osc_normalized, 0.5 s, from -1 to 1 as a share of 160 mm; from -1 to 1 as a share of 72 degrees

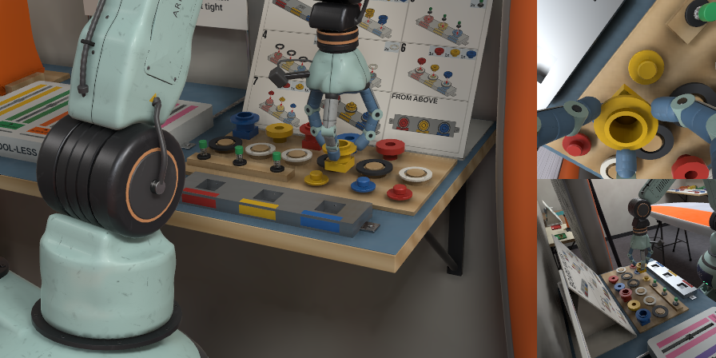R 419 62 929, 1 0 -100, 90 43 0, 45, tips 0 -31 146, 26 15 146, -27 15 146. Camera -546 -739 1431, 65 64 -41, 69 -72 -4

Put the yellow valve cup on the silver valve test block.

[-0.594, 0.219, -0.025, 0.000, 0.000, 0.000, 0.57, 0.000, 0.000, 0.000, 0.000, 0.000, 0.000, 0.000, 0.000, 0.000]
